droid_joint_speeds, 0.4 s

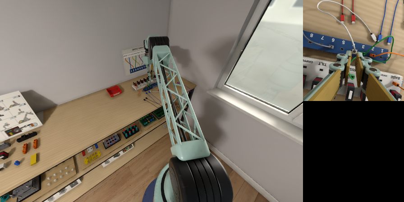R joints 28 68 40 -2 85 148, 913 -481 110, -22 7 -97, -7 99 9, 11. Torso joints 166. Base. Camera 47 161 751, 59 -44 -68, -60 -80 0

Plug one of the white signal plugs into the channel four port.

[-0.07, 0.29, -0.46, -0.20, 0.33, 0.26, 1.00, 0.000, 0.000, 0.000, 0.000]
